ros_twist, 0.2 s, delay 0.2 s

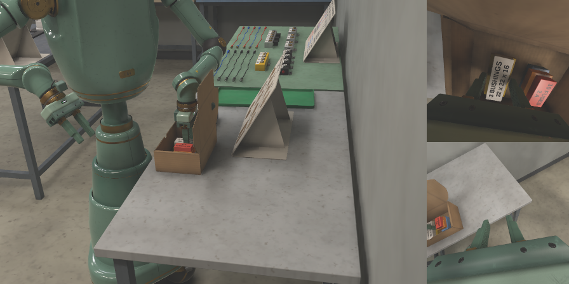R 406 -289 226, 62 28 -74, 39 -92 -2, 36. L 322 119 39, 0 -2 -100, 63 -78 2, 51. Base. Camera 1603 -739 805, -71 54 -45, 62 78 -4

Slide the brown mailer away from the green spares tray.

right_twist: {linear: {x: 0.000, y: 0.000, z: 0.000}, angular: {x: 0.00, y: 0.00, z: 0.00}}
right_gripper: {position: 0.036}
left_twist: {linear: {x: -0.001, y: 0.000, z: 0.141}, angular: {x: 0.00, y: 0.00, z: 0.00}}
left_gripper: {position: 0.051}
cmd_vel: {linear: {x: 0.000, y: 0.000}, angular: {z: 0.00}}
